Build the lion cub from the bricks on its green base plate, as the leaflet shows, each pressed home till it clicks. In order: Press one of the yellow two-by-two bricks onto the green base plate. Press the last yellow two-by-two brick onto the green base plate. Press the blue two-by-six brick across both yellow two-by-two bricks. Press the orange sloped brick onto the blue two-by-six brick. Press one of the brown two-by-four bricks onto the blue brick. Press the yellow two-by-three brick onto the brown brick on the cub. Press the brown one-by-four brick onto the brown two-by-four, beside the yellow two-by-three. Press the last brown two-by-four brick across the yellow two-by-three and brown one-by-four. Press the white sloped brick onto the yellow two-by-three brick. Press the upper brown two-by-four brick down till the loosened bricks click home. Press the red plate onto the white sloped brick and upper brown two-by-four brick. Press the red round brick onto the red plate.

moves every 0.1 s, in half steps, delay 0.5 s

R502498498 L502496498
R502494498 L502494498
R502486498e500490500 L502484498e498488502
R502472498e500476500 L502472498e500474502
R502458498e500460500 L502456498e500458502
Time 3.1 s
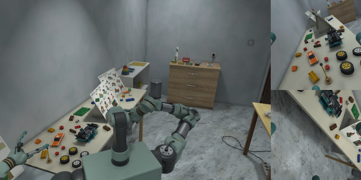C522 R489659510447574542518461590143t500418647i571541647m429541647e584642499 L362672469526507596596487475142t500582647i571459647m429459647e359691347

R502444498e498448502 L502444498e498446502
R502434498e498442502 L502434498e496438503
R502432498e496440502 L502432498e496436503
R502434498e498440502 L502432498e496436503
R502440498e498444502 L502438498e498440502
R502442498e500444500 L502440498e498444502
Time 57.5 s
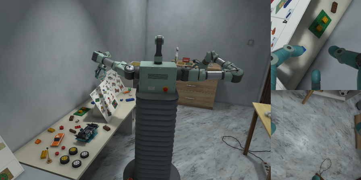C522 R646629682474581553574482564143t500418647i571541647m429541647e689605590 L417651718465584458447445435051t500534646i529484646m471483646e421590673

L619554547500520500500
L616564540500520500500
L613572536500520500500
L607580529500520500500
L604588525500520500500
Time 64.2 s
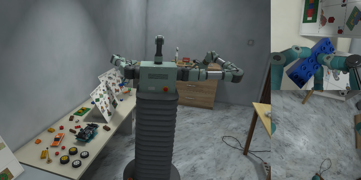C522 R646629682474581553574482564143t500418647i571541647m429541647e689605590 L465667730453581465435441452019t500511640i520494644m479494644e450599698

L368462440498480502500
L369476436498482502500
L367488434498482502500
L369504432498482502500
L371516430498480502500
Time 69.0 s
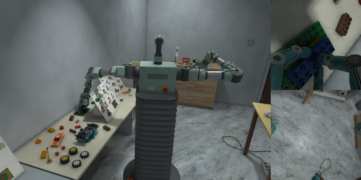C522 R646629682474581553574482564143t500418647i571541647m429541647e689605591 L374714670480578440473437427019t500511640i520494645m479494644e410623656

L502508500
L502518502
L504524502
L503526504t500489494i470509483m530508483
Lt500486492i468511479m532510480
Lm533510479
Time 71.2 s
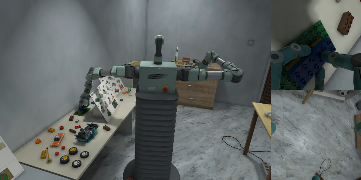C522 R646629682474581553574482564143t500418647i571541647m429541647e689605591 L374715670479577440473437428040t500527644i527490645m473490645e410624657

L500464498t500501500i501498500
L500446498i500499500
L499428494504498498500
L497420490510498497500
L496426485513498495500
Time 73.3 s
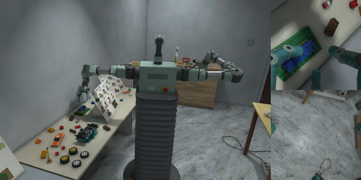C522 R646629682474581553574481564143t500418647i571541647m429541647e689605591 L373697668482583446472444422051t500534647i529483646m471483646e403613642

B467513525
B455517535
B446520542
B440521546
B439522546
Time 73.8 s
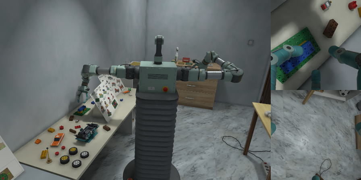C522 R642630682473581552573482566143t500418647i571541647m429541647e688605590 L370697660483582445475443422051t500534647i529483646m471483646e401613636

B442521545
B449519541
B458515533
B470511523
B484506513
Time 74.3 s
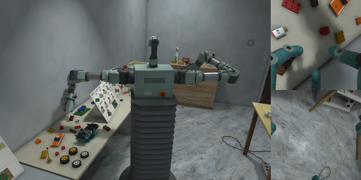C522 R616628665466581548562481576143t500418647i571541647m429541647e677605584 L351697603492583444486444418051t500534647i529483646m471483646e387613588

hold
hold
hold
hold
hold
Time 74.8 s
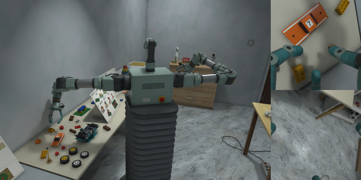C522 R604628654461581545555481582143t500418647i571541647m429541647e670605580 L345697569497583444494444417051t500534647i529483646m471483646e381613553

hold
hold
hold
hold
hold
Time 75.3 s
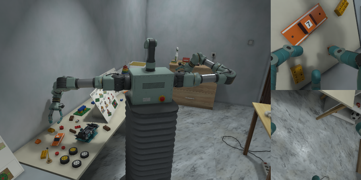C522 R604629657461581544555482582143t500418647i571541647m429541647e670605580 L345697571497582444494443418051t500534647i529483646m471483646e381613553

hold
hold
L497496494500502500500
L481496476500508500500
L457498453500518500500
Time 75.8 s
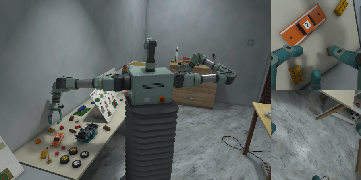C522 R604629657461581544555482582143t500418647i571541647m429541647e670605580 L345697571497582444494443418051t500534647i529483646m471483646e381613553

L436508426500526502500
L422522410500532502500
L417540403500536502500
L420552408500536502500
L436558428500532502500
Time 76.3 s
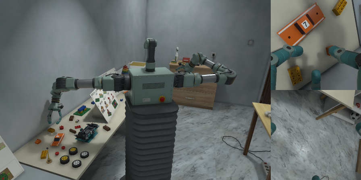C522 R604629657461581544555482582143t500418647i571541647m429541647e670605580 L341697567494582444489443418051t500534647i529483646m471483646e381613552

L454554448500524502500
L475536473500516502500
hold
L498504496
hold
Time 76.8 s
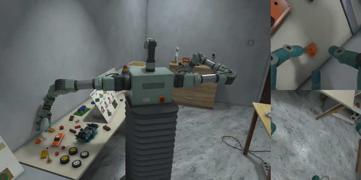C522 R604629656461581544555481582143t500418647i571541647m429541647e670605580 L325707549480582446471443423051t500534647i529483646m470483646e381615547

hold
hold
hold
hold
L502498500
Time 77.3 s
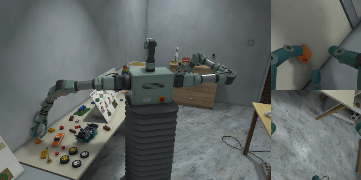C522 R604629656461581544555482582143t500418647i571541647m429541647e670605580 L322710547477582447467443425051t500534647i529483646m470483646e381617548

hold
hold
L502496500
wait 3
L504514498
L506532497500502500500
L504544498
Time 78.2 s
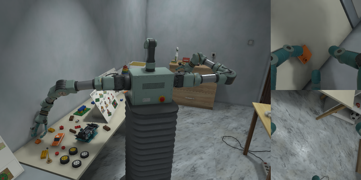C522 R604629656461581544555481582143t500418647i571541647m429541647e670605580 L322711547477582447467443425051t500534647i529483646m470483646e381617549

L502544498
L502536500
L502526498
hold
hold
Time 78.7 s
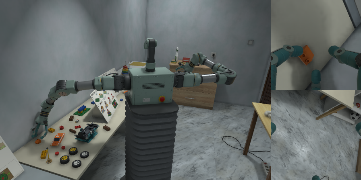C522 R604629656461581544555481582143t500418647i571541647m429541647e670605580 L323715547477582447467442425051t500534647i529483646m470483646e382620551

hold
Lt500496500i497502500m503502500
Lt500488500i490506500m510506500
Lt500488500i490506500
Lt500498500i499501500m502501500
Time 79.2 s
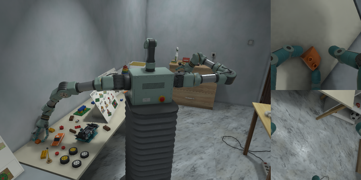C522 R604629656461581544555481582143t500418647i571541647m429541647e670605580 L323720547477582447467443425051t500534647i529483646m471483646e382624555

Lt500493496i489506495m511506495
Lt500484491i477513487m523512487
Lt500474486i466519477m533518478
Lt500478487i464517474m535517475
Lt500488493i466512476m534512477
Lt500491495i467511478m533511479
